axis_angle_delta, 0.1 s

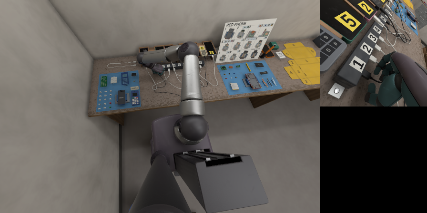R 604 82 19, 0 0 -100, 0 -100 0, 11, tips 18 28 106, 18 66 108, 6 43 73, -10 40 66, -22 39 59. Base. Camera -1 147 793, 36 -5 -93, -13 -99 0

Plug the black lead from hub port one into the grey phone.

position: -1.2 -0.7 2.6; rotation: -0.02 0.02 -1.00 3.5; gripper: 1.1; thumb: 0.0 0.0 0.0; index: 0.0 0.0 0.0; middle: 0.0 0.0 0.1; ring: 0.0 0.0 0.0; little: 0.1 0.0 0.0
base: 0.0 0.0 0.0
